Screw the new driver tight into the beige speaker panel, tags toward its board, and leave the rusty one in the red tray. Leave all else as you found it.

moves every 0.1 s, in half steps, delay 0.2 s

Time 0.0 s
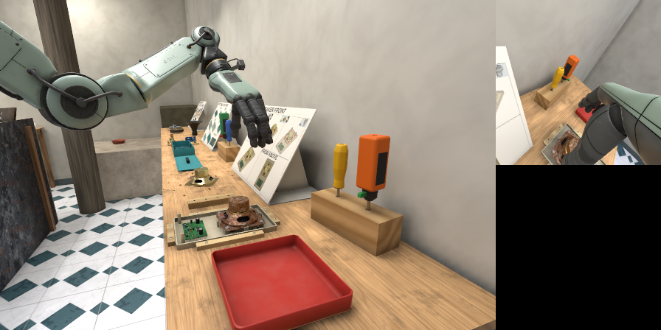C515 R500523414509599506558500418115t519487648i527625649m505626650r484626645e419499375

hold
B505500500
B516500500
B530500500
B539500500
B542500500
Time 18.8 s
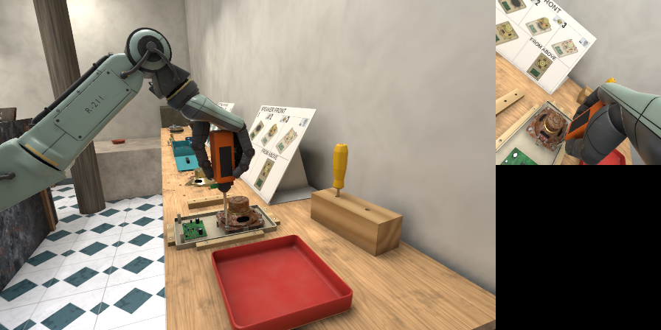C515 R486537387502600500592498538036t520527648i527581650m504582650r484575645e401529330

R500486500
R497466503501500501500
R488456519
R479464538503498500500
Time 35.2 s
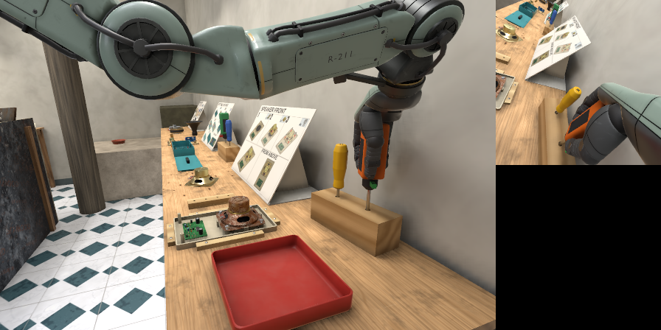C515 R560538378499600501519499598036t521527648i527581650m504582650r484575646e474487334

R497506500
hold
hold
hold
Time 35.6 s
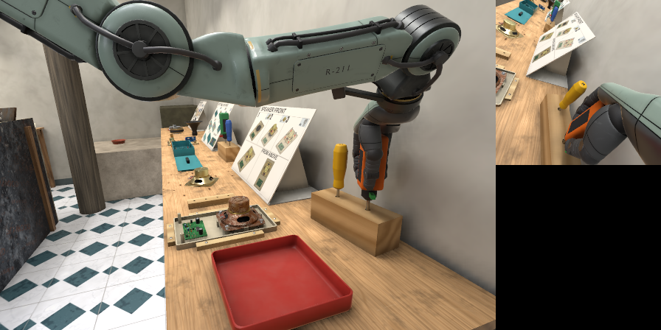C515 R559540378500600502519498598036t521527648i527581650m504582650r484575646e474487334

R497500500t502529492i500482495m501490497
Rt501510498i500494498m500496499
R500500500500500500500t500499500i500501500m500501500
Rr500501500
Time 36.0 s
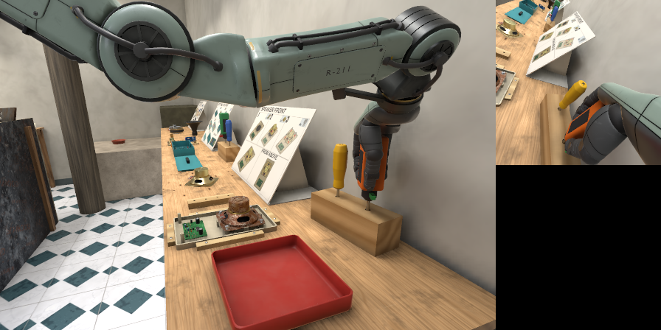C515 R559540378500600501519499598036t521527648i527581650m505583650r484575646e474487334

Rr500502500
Rt500500499i500501500m500501500
Rt500498500i500503500m500503500r500504500
Rt500495500i500508500m500507500r500509500
Rt499492501i500510500m500509500r500513500
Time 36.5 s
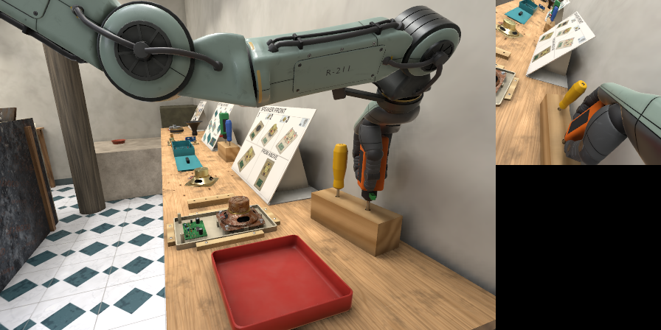C515 R559540378500600501519499598042t521523648i527584650m504585650r484578646e474487334

Rt499495501m501507500r500513500
Rt499499501r500509500
hold
Rt500501500
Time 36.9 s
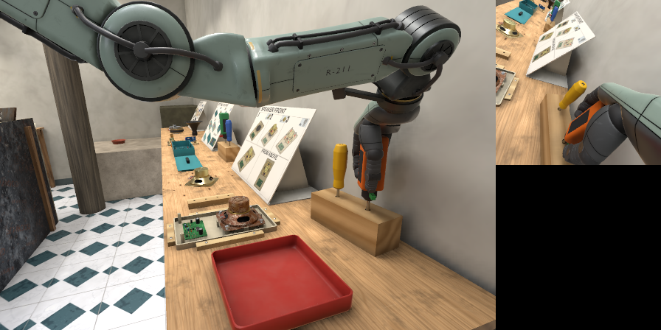C515 R559540378500600501519499598058t520517649i527594650m505594650r484593646e474487334

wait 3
R499488499499498499500
R496472499498496496500
R492452500498494490500
R483440498496492483500
